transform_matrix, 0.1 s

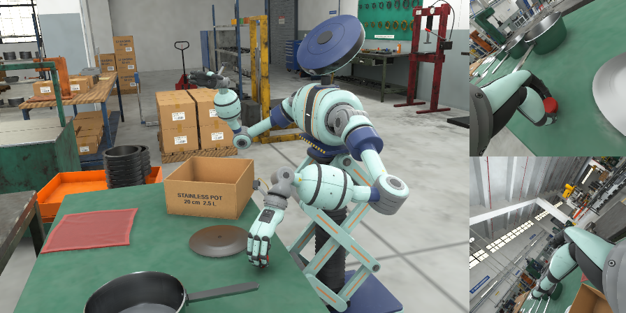R 506 -117 439, -2 99 11, 98 -1 19, 96, tips 15 -12 123, 21 106 124, 4 106 125, -13 107 122. L 500 575 32, 0 0 -100, -71 -70 0, 34, tips 15 -21 124, 21 -70 125, 4 -71 125, -12 -66 122. Camera 751 1462 621, -20 -93 -31, -97 23 -5
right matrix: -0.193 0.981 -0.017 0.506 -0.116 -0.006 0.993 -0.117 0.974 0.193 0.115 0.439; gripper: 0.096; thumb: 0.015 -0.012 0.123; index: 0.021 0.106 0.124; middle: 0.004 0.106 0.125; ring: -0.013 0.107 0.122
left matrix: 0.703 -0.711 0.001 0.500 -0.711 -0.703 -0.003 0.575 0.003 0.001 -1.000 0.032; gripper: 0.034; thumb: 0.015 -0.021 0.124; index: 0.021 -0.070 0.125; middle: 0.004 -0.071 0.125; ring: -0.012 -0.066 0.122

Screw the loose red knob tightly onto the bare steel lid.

right matrix: -0.193 0.981 -0.017 0.506 -0.116 -0.006 0.993 -0.117 0.974 0.194 0.115 0.439
left matrix: 0.744 -0.668 0.000 0.505 -0.668 -0.744 -0.002 0.566 0.001 0.001 -1.000 0.057; gripper: 0.019; thumb: 0.016 -0.033 0.122; index: 0.020 -0.062 0.124; middle: 0.004 -0.067 0.124
